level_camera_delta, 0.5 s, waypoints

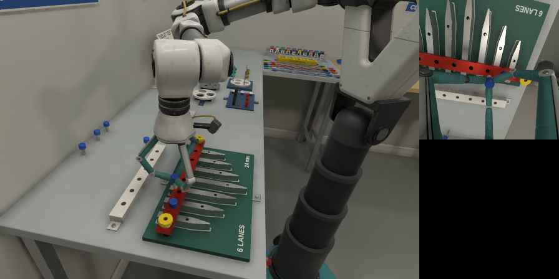R -56 409 426, -1 100 0, -49 0 -87, 15, tips 0 -13 166, 13 7 166, -12 7 167. Base. Camera 473, 4 54 84, 100 -7 0

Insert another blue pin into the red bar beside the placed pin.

R510509503500500499485t500504498i494497497m506496497 B500500500
